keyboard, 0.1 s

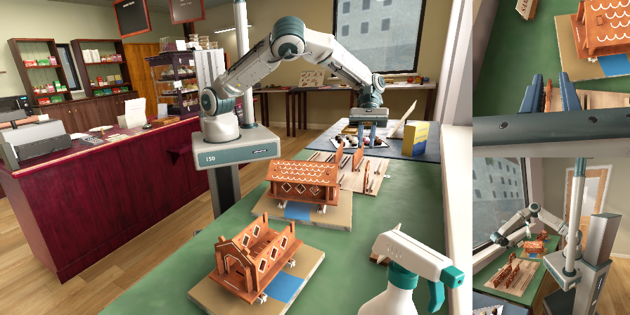R 383 274 768, -32 71 -63, -89 -1 45, 20. Base. Camera 431, -3 34 94, 100 10 0

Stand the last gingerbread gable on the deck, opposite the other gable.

> d6 f10 w4 e1
